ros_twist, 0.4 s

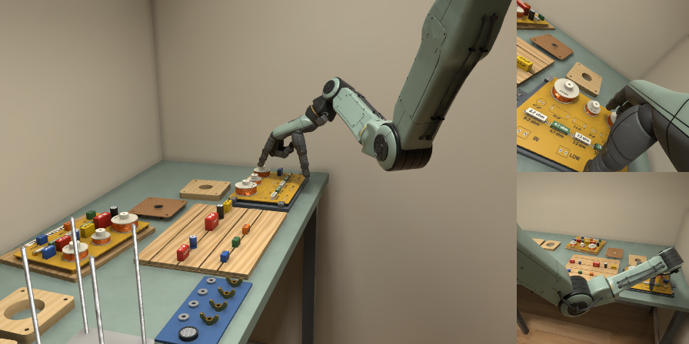R 565 -391 74, 11 1 -99, 99 3 11, 83, tips 19 -13 148, 19 126 148, 8 53 90, -13 48 80. Camera 57 906 503, 39 -87 -30, -91 -41 -1

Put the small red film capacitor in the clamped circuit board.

twist: {linear: {x: 0.003, y: 0.048, z: 0.028}, angular: {x: -0.01, y: 0.02, z: 0.00}}
gripper: {position: 0.062}
thumb: {thumb_x: 0.000, thumb_y: 0.038, thumb_z: 0.003}
index: {index_x: 0.000, index_y: -0.037, index_z: 0.005}
middle: {middle_x: 0.000, middle_y: 0.000, middle_z: 0.000}
ring: {ring_x: 0.000, ring_y: 0.000, ring_z: 0.000}
